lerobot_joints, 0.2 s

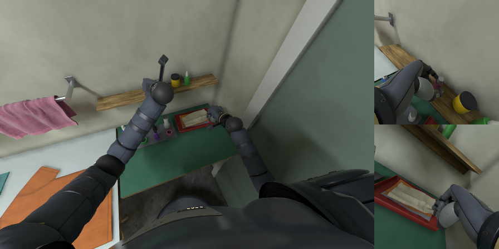R joints 0 18 -2 109 19 -46 5, 559 -250 76, 40 10 -91, 91 6 41, 0, tips 21 44 80, 18 48 124, 6 44 74, -10 40 66, -23 39 59. L joints 44 0 -46 96 -22 -93 120, 655 -1 282, 72 -39 -58, -47 -88 0, 16, tips 15 -25 124, 16 -70 125, 7 -43 74, -10 -40 66, -22 -39 60. Torso joints 729. Base. Camera 122 -17 652, 58 -14 -81, -23 -97 0
{"right_j1.pos": -0.2, "right_j2.pos": 18.4, "right_j3.pos": -2.3, "right_j4.pos": 109.3, "right_j5.pos": 18.5, "right_j6.pos": -46.3, "right_j7.pos": 5.1, "right_grip.pos": 0, "right_thumb_x.pos": 21.5, "right_thumb_y.pos": 44.1, "right_thumb_z.pos": 80.5, "right_index_x.pos": 17.5, "right_index_y.pos": 47.5, "right_index_z.pos": 124.5, "right_middle_x.pos": 5.8, "right_middle_y.pos": 43.7, "right_middle_z.pos": 74.3, "right_ring_x.pos": -10.2, "right_ring_y.pos": 39.9, "right_ring_z.pos": 65.9, "right_little_x.pos": -22.6, "right_little_y.pos": 38.9, "right_little_z.pos": 59.3, "left_j1.pos": 44.3, "left_j2.pos": -0.3, "left_j3.pos": -45.9, "left_j4.pos": 95.6, "left_j5.pos": -21.8, "left_j6.pos": -92.8, "left_j7.pos": 120.0, "left_grip.pos": 17, "left_thumb_x.pos": 15.1, "left_thumb_y.pos": -25.2, "left_thumb_z.pos": 124.2, "left_index_x.pos": 15.5, "left_index_y.pos": -69.8, "left_index_z.pos": 125.1, "left_middle_x.pos": 6.5, "left_middle_y.pos": -43.3, "left_middle_z.pos": 74.2, "left_ring_x.pos": -10.0, "left_ring_y.pos": -40.4, "left_ring_z.pos": 66.2, "left_little_x.pos": -21.6, "left_little_y.pos": -39.2, "left_little_z.pos": 59.9, "t1.pos": 729.4, "forward.pos": 0.0, "left.pos": 0.0, "turn_left.pos": 0.0}

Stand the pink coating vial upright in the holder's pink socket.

{"right_j1.pos": -0.2, "right_j2.pos": 18.4, "right_j3.pos": -2.3, "right_j4.pos": 109.3, "right_j5.pos": 18.5, "right_j6.pos": -46.3, "right_j7.pos": 5.1, "right_grip.pos": 0, "right_thumb_x.pos": 21.9, "right_thumb_y.pos": 43.7, "right_thumb_z.pos": 81.4, "right_index_x.pos": 17.6, "right_index_y.pos": 46.9, "right_index_z.pos": 124.1, "right_middle_x.pos": 6.1, "right_middle_y.pos": 43.8, "right_middle_z.pos": 75.1, "right_ring_x.pos": -10.2, "right_ring_y.pos": 39.9, "right_ring_z.pos": 66.6, "right_little_x.pos": -22.5, "right_little_y.pos": 38.8, "right_little_z.pos": 59.7, "left_j1.pos": 44.3, "left_j2.pos": -0.3, "left_j3.pos": -45.9, "left_j4.pos": 95.6, "left_j5.pos": -21.8, "left_j6.pos": -92.8, "left_j7.pos": 120.0, "left_grip.pos": 11, "left_thumb_x.pos": 15.1, "left_thumb_y.pos": -29.2, "left_thumb_z.pos": 124.2, "left_index_x.pos": 15.5, "left_index_y.pos": -65.9, "left_index_z.pos": 125.1, "left_middle_x.pos": 6.5, "left_middle_y.pos": -43.3, "left_middle_z.pos": 74.3, "left_ring_x.pos": -10.0, "left_ring_y.pos": -40.4, "left_ring_z.pos": 66.3, "left_little_x.pos": -21.4, "left_little_y.pos": -39.2, "left_little_z.pos": 59.9, "t1.pos": 729.4, "forward.pos": 0.0, "left.pos": 0.0, "turn_left.pos": 0.0}
